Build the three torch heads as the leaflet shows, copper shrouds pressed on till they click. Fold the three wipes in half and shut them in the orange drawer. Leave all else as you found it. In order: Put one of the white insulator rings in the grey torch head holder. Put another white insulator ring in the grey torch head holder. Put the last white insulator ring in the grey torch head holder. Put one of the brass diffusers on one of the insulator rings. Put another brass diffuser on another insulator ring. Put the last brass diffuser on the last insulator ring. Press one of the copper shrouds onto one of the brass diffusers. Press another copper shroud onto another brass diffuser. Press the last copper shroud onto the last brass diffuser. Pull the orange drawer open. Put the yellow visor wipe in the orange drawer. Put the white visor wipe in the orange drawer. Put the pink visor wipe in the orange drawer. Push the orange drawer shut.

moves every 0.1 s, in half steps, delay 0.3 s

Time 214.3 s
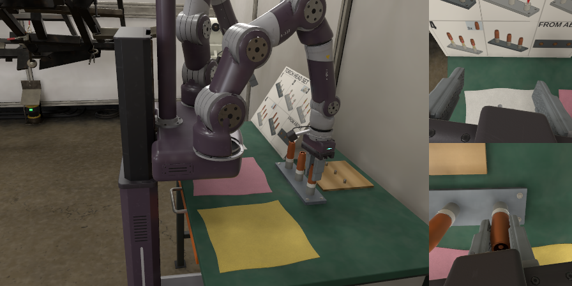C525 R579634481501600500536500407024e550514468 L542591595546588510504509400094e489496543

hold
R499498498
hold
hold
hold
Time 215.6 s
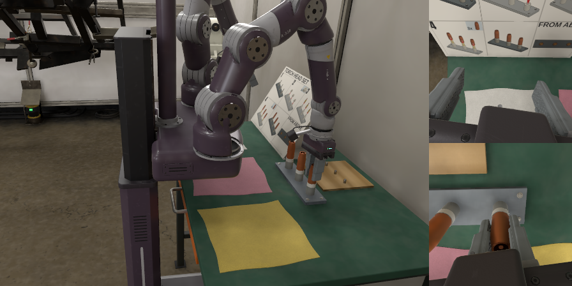C525 R578634481500600500536500407024e550514468 L542591595546588510504509400094e489495543

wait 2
R499496498
R497480500
R497460500
R498444501
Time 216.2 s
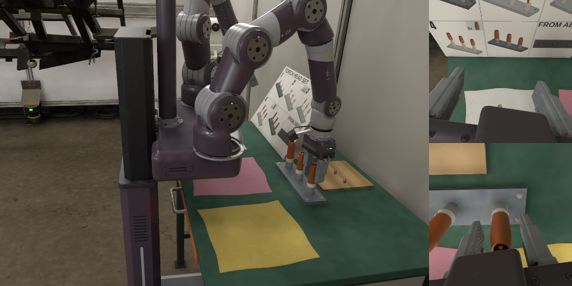C525 R579634481500600500536500407049e550514468 L542591595546588510504509400094e489495543

R499434498
R499430498
R499432498
R499444498
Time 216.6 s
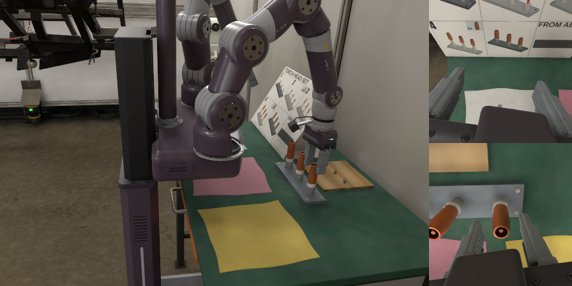C525 R578625481500600500536500407049e546510467 L542591595546588510504509400094e489495543

R499462498
R500480500
hold
hold
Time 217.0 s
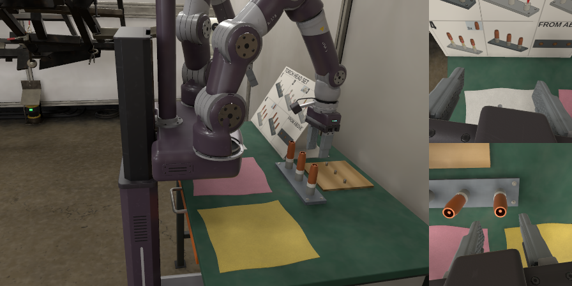C525 R578612481501600500536500407049e537503463 L542591595546588510504509400094e489495543

hold
B498500500
B492501500
B483502501
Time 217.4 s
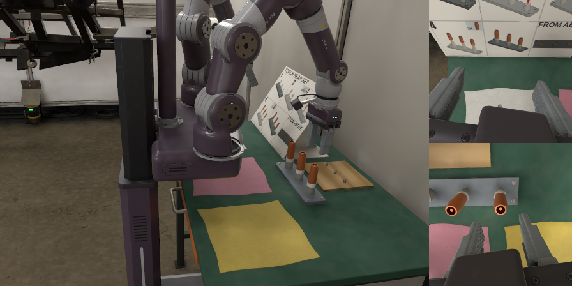C525 R578611481500600500536500407049e536502462 L542591595546588510504509400094e489495543

B474502501
B466503502
B458504502
B451505502
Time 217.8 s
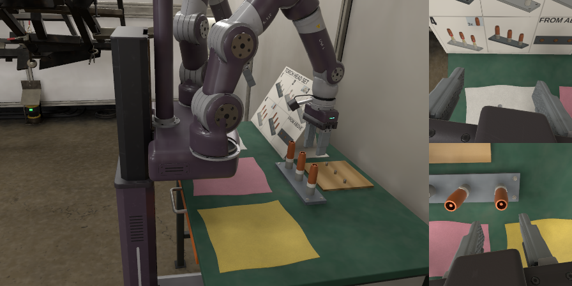C525 R575611481500600500536500407049e532502462 L538591595546588510504509400094e486495542

B444505502
B439505503
B434506503
B431506503
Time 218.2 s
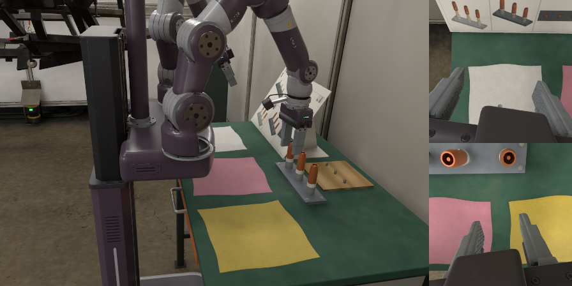C525 R555611480500600500537500407049e515502461 L518591594546588510505509401094e468495541

B429506503
B427507503
B429507503
B430506503
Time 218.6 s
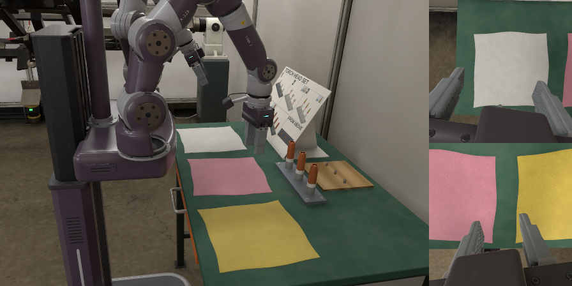C525 R527611478500600500537500407049e489502460 L489591592546588511506509401094e441495539

B432506503
B435506503
B440506503
B446505503
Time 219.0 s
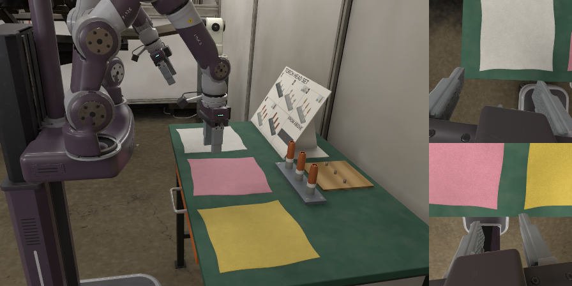C525 R497611477500600500538500408049e459502458 L458591590546588511507509401094e410495537

B453504502
B460503502
B468503501
B476502501
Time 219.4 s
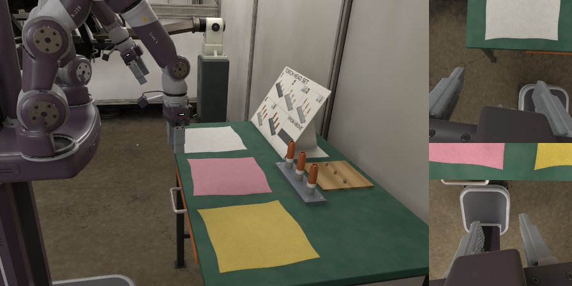C525 R472611475501600500539500408049e433502456 L432591588546588511507509401094e384495535

B485502501
hold
hold
hold
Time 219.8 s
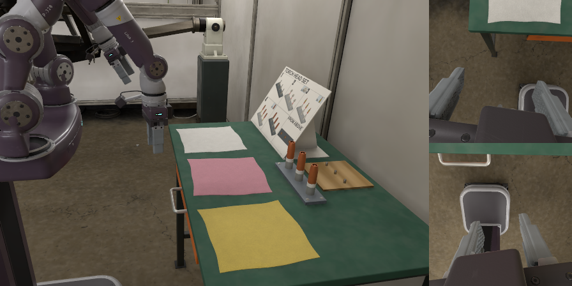C525 R459611474501600500539500408049e419502455 L419591587546588512508509401094e370495533

hold
hold
hold
hold
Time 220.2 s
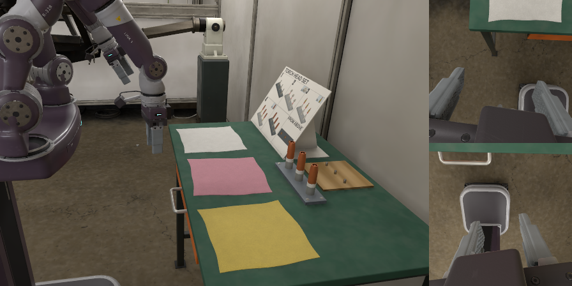C525 R460611475500600500539500408049e417502455 L419591588546588512508509401094e368495533

hold
hold
R498508504499492496500
R496518508499484491497
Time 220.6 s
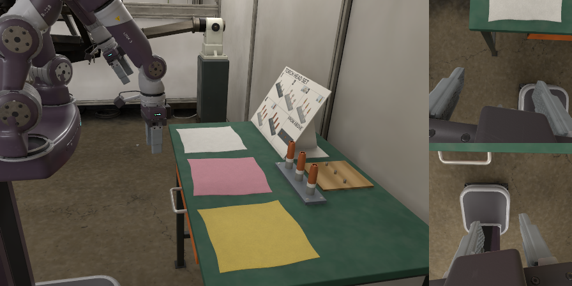C525 R459611474500600500539500408049e418502455 L419591587546588512508509401094e368495533

R494526512496476488500
R493532515497470485500
R491536516496466483500
R493536517495466482500
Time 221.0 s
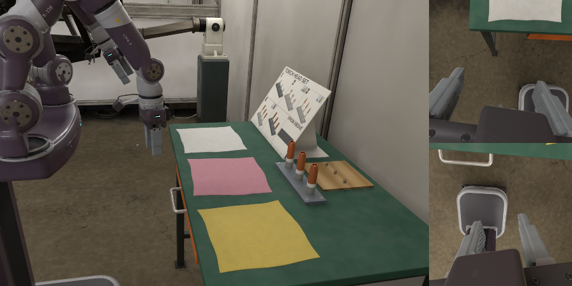C525 R459614476504600499546498411046e418503456 L419591587546588512508509401094e368495533

R493534517496466481500
R493534517497466482497
R491534519497468485500
R492534520496468483500
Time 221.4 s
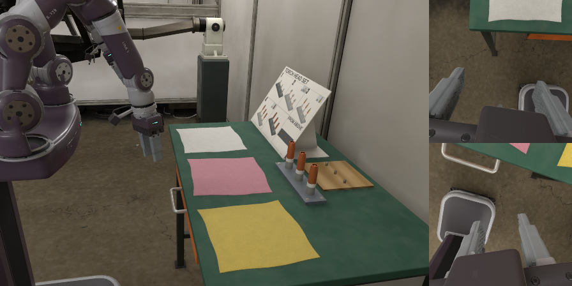C525 R458622479517599498565487425046e418505460 L419591587546588512508509401094e368495533

R492534520497466482500
R491536519497466482497
R490536517496466483500
R493536517495466482500
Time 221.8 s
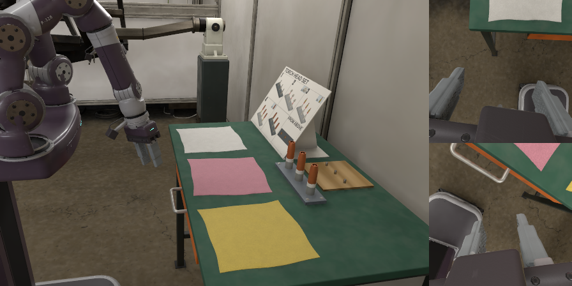C525 R456629484528596501579477443043e415512463 L419591588546588512508509401094e368495533

R499542520495466482500e477556494 Le500498500
R505548521492468481500e489560505 Le500496500
R513554522489470481500e499564516 Le500496500
R519558523486472480497e512564531 Le500496500
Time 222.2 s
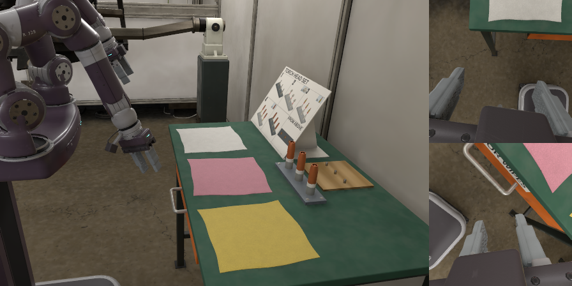C525 R454637488540592506587465465040e407523461 L419591587546588512508509401094e368495533

R520562525486472480497e523562543 Le501496502
R520562525486470480500
R520562525487470478500
R519558523488472479500e524564549
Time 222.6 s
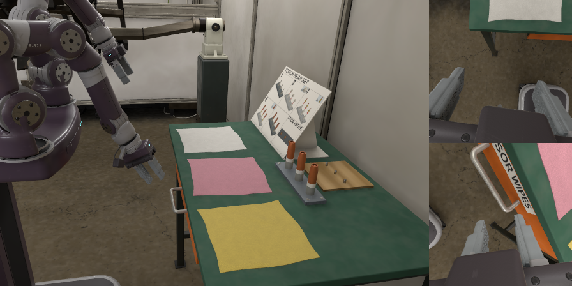C525 R457649494550586508586451487037e408536464 L419591587546588512508509401094e368495533

R514548520490478482500e524550544 Le500500500
R512532514492484489500e519536533
R506516505495492493500
hold
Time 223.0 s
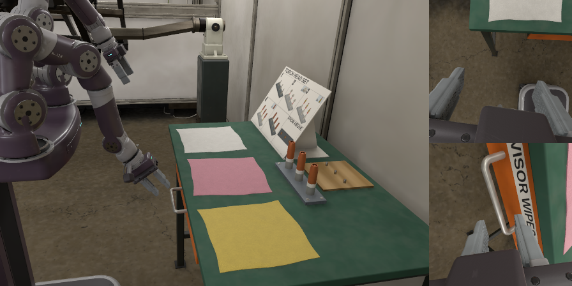C525 R462662499560579512578439510037e412550474 L419591588546588512508509401094e368495534

hold
hold
hold
hold
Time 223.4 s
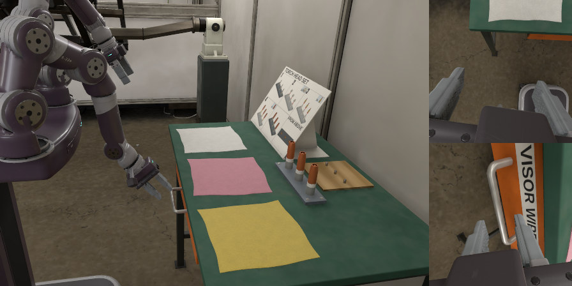C525 R463665501563577513575436515037e415554478 L419591588546588512508509401094e368495534

hold
R500500497
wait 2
R500498500
hold
R502502499
R507510500
R516520501e519518509
R522526504e525526514
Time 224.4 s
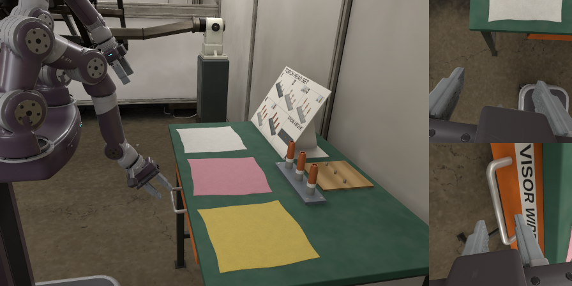C525 R463665501563577513575436515037e415554478 L419591588546588512508509401094e368495534

R525530504
R525530504
R520526503
R514520502
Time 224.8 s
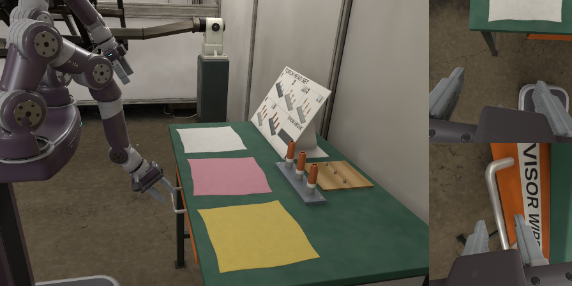C525 R467670502563577512575436515037e418558480 L419591588546588512508509401094e368495533

R508512501
R504504499
hold
hold
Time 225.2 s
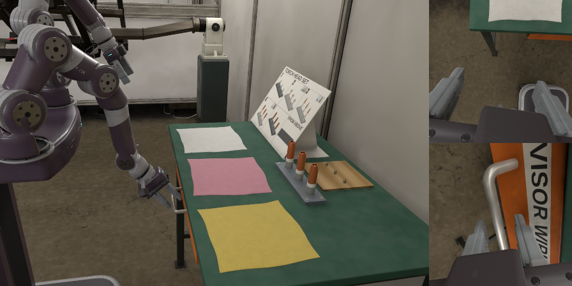C525 R471675503563577512575436515037e421564481 L419591588546588512508509401094e368495533

hold
hold
R499498498500500500462
hold
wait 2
